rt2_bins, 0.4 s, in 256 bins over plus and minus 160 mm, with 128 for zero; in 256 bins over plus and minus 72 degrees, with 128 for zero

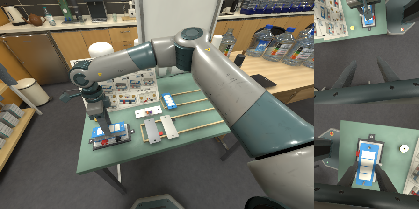R 469 171 873, -12 -2 -99, 98 14 -12, 55. L 471 403 1115, 0 0 -100, -99 -15 0, 66. Base. Camera 135 -8 1334, 70 -9 -71, -13 -99 0

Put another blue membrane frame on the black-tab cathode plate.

0 126 128 121 128 120 128 167 128 128 128 128 128 128 123 128 128 128
